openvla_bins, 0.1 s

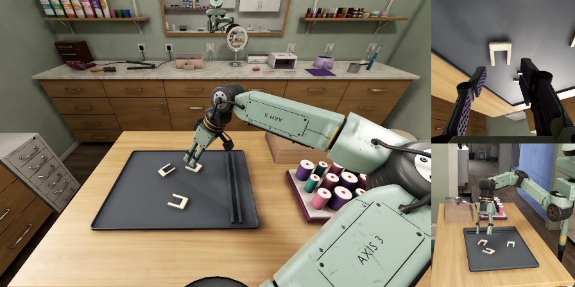R -69 42 589, -41 63 65, -47 47 -75, 50. Base. Camera 473, 0 -78 -63

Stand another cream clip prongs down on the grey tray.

128 131 130 128 128 128 107 128 128 128
